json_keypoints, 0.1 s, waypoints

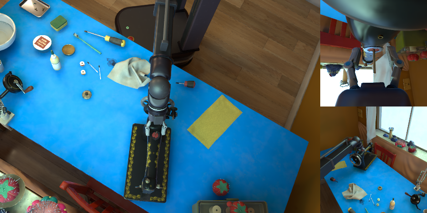R 354 931 220, 10 52 -85, -98 18 0, 46. Camera 564 1207 1250, -23 -33 -92, -95 26 14
{"arm": {"points": [342.0, 868.5, 321.8, 386.2, 925.4, 220.4, 321.7, 937.4, 220.3]}}

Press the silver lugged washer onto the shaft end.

{"arm": {"points": [341.8, 868.1, 321.9, 378.5, 926.5, 220.6, 328.8, 935.7, 220.4]}}
